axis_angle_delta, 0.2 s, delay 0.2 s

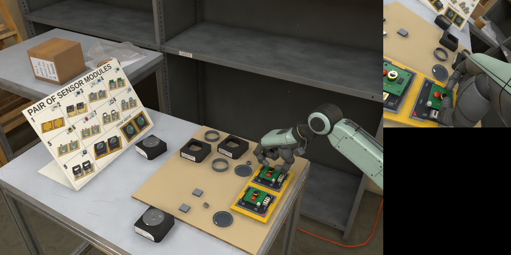R 496 -183 59, 0 0 -100, 92 -39 0, 6, tips 22 38 128, 25 74 130, 8 53 83, -13 49 73. Base. Camera 416 696 829, 30 -76 -58, -94 -34 -3

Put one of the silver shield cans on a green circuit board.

position: -3.2 -5.8 -1.7; rotation: 0.15 0.33 -0.93 13.1; gripper: 1.0; thumb: 0.0 -0.2 0.1; index: -0.1 0.3 0.0; middle: 0.0 0.0 0.6; ring: 0.0 -0.1 0.7
